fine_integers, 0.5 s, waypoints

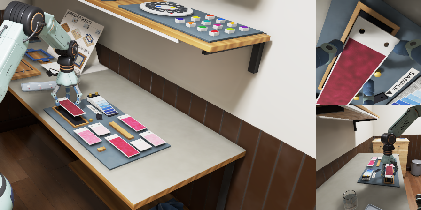R 407 341 59, 0 -1 -100, 99 13 0, 73, tips 0 -44 146, 38 23 146, -38 23 146. Base. Camera -144 -1111 833, 53 72 -44, 83 -54 10
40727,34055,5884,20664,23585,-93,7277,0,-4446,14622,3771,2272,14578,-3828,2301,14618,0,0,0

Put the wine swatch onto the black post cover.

40481,34200,5562,20771,23497,-90,5786,0,-3335,14451,3407,1559,14464,-3476,1648,14555,-24,-1,0
